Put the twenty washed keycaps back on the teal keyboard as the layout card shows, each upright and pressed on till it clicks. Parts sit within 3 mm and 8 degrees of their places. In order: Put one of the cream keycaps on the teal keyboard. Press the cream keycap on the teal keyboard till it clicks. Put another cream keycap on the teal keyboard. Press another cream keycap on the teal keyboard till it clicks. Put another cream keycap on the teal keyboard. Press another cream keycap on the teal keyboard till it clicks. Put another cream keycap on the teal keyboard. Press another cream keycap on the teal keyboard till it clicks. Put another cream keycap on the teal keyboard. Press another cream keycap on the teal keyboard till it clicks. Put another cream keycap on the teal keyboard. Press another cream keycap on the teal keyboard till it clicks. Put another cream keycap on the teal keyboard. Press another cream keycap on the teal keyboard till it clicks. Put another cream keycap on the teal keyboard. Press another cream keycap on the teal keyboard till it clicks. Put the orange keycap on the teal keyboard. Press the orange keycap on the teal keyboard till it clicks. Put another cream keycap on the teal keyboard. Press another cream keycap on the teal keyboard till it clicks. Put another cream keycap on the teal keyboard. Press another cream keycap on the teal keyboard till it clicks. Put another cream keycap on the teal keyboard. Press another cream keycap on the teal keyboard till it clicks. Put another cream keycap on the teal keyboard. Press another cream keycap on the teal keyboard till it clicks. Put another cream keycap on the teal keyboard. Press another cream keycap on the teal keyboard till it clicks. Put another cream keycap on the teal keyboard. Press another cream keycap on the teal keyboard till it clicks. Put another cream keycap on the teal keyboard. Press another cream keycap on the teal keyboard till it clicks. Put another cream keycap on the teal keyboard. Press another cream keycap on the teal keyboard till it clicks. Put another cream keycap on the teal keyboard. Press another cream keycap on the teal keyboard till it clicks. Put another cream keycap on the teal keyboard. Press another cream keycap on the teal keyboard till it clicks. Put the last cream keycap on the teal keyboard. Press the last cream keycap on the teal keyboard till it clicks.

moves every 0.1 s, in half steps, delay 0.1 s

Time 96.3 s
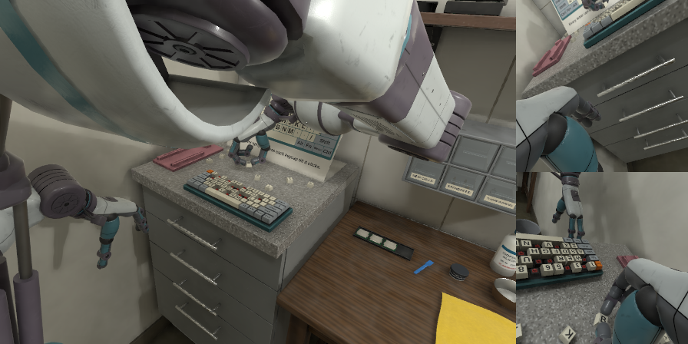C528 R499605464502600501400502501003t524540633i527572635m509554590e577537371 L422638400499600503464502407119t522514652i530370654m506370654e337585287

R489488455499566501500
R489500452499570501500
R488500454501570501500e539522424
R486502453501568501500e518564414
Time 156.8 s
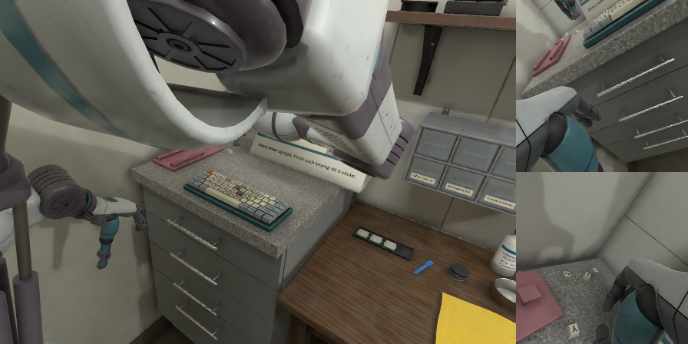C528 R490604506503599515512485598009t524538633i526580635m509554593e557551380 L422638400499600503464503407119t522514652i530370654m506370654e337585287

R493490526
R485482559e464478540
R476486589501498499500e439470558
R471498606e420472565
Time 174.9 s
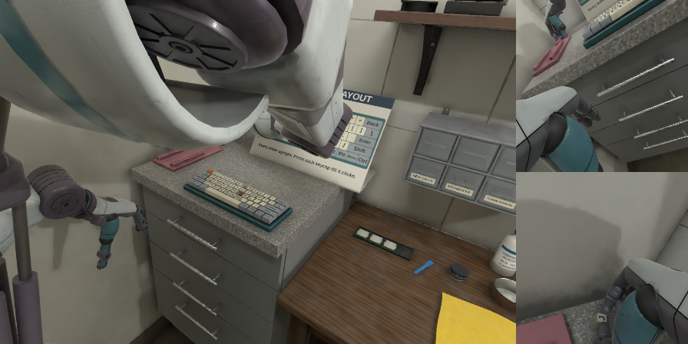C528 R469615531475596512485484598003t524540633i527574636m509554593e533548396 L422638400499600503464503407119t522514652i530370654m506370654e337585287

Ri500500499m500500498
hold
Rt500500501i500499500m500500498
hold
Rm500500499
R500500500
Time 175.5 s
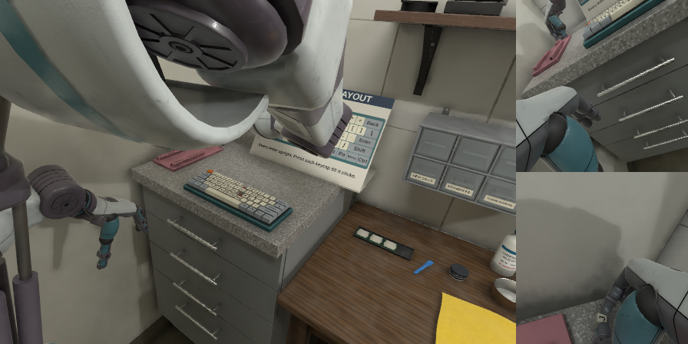C528 R469615531475596512485484598003t524540632i527573635m509555591e533548396 L422638400499600503464503407119t522514652i530370654m506370654e337585287

R500482500
R501464496500502500500
R506464473500514500500t500501500i500498500
R514482443500530500500
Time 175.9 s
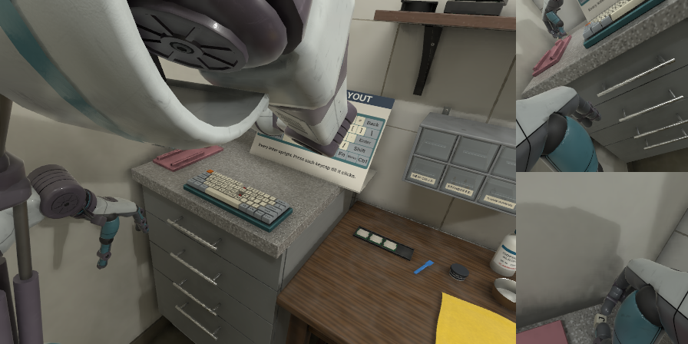C528 R470609529476596513489484598004t524540633i527573635m509555590e538548394 L422638400499600503464503407119t522514652i530370654m506370654e337585287

R521498414500544500500
R525498398500552500500
R524500390500558500500
R527500384499562499500e516566428
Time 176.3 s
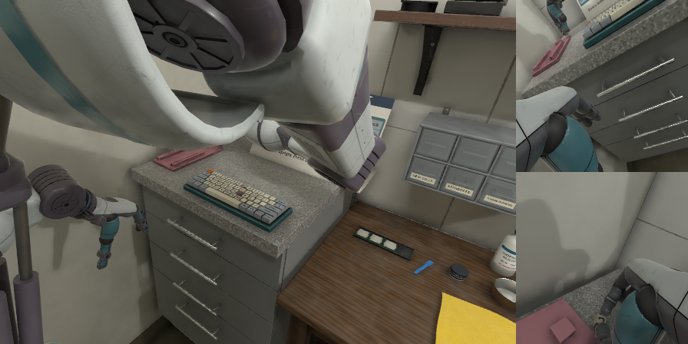C528 R475609508481596522526483595003t524539633i527572636m509555590e548563377 L422638400499600503464503407119t522514652i530370654m506370654e337585287

R528502380499564499500e505560437
R527500378499566499500e492556444
R524504387497562497500e479552454
R521500403497554497500e476542467
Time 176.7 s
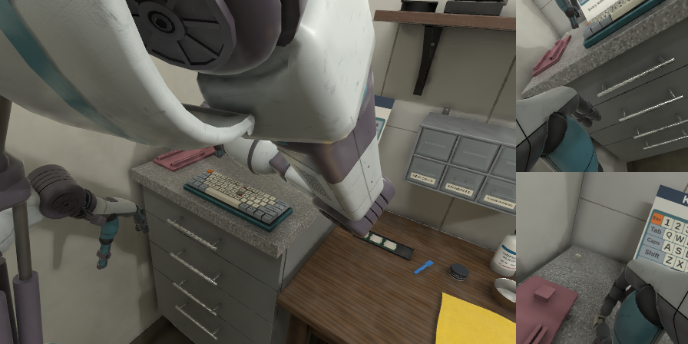C528 R481608483492595530567483572003t524539633i527572636m509555590e548575364 L422638400499600503464503407119t522514652i530370654m506370654e337585287

R515510424497542497500e476532476
R510514450496528496500
R506510473496516496500
hold
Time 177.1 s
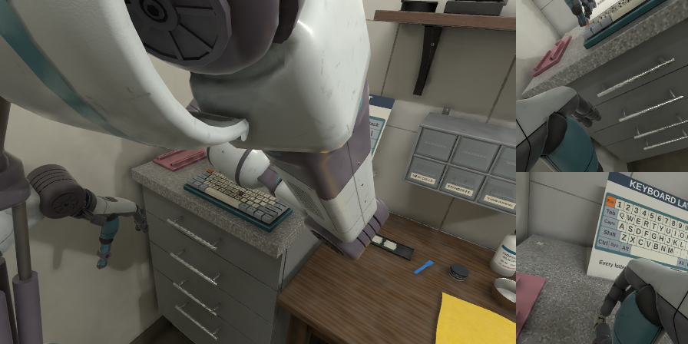C528 R484610471499595530581484556003t524539633i527572636m509555590e545581359 L422638400499600503464503407119t522514652i530370654m506370654e337585287

hold
R500502500
hold
hold
R500502500500488500500
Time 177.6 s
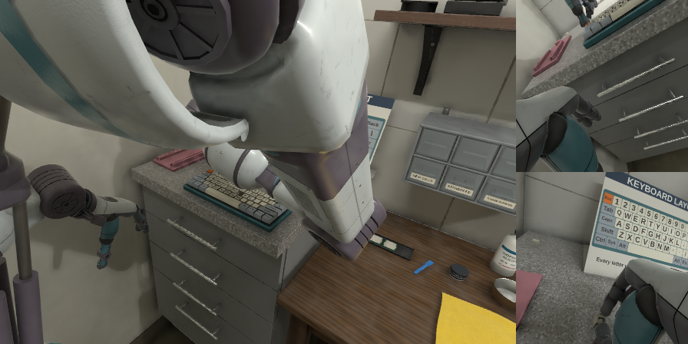C528 R484610471500596529582483555003t524539633i527572636m509555590e544581359 L422638400499600503464503407119t522514652i530370654m506370654e337585287

R500502500500476500500
R504504498499472501500
R503504500499472501500
R503502500500472500500e546482485
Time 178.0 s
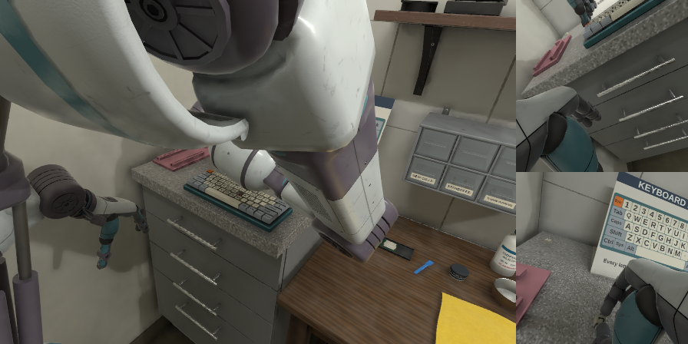C528 R484611471495596528571484568003t524539633i527572636m509555590e551579356 L422638400499600503464503407119t522514652i530370654m506370654e337585287

R503504500501474501500
R503512500500482503500
R500518500
R500516500
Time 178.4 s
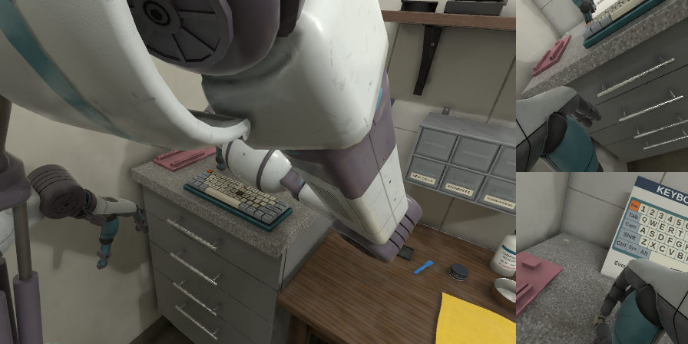C528 R485613471491596527560484578003t524539633i527572636m509555590e557577354 L422638400499600503464503407119t522514652i530370654m506370654e337585287

R500510500
Rt500501500i500499500
Rt500499500i500501500
R500500500
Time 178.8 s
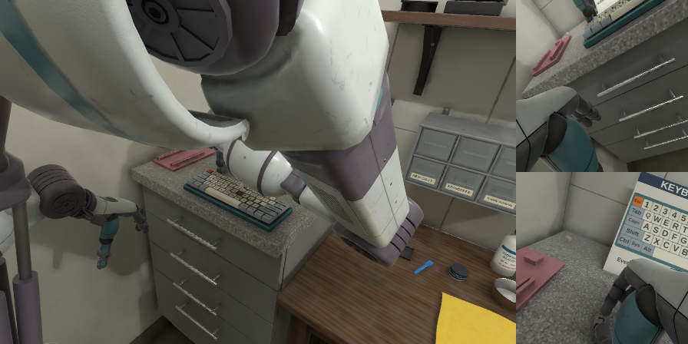C528 R485615471490596527560484579003t524539634i527572636m509555590e557577353 L422638400499600503464503407119t522514652i530370654m506370654e337585287

Rt500498500i500502500
Rt500498500
Rt500496500i499506500m500500501
Rt500494500i499508499m500500502
